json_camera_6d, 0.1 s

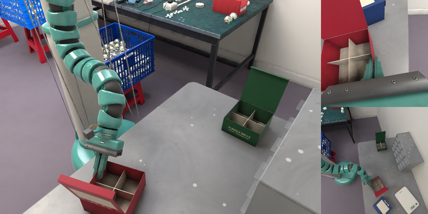R -199 214 795, -22 98 0, -94 -21 25, 3. Camera 728, 0 -76 -65
{"arm": {"position": [-0.199, 0.214, 0.795], "rotation": [-0.243, -0.054, -0.969, -0.945, -0.213, 0.249], "gripper": 0.003}}

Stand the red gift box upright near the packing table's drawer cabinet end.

{"arm": {"position": [-0.198, 0.214, 0.794], "rotation": [-0.247, -0.061, -0.967, -0.943, -0.216, 0.255], "gripper": 0.004}}
